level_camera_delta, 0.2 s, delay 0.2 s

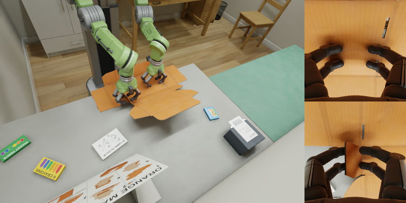R -54 665 521, 0 100 0, 86 0 51, 15, tips 18 -16 131, 18 15 131, -18 15 131, -18 -16 131. L 84 704 686, 0 100 -1, 87 1 50, 46, tips 18 31 131, 18 -31 131, -18 -32 131, -18 31 131. Base. Camera 1554, 9 78 61, 99 -11 0

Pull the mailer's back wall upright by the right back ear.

R501501499500500500485t500506497i500488495m500488494r500511495 L499515504502499500513t500500502i500488505m500499502r500506503 B500500500
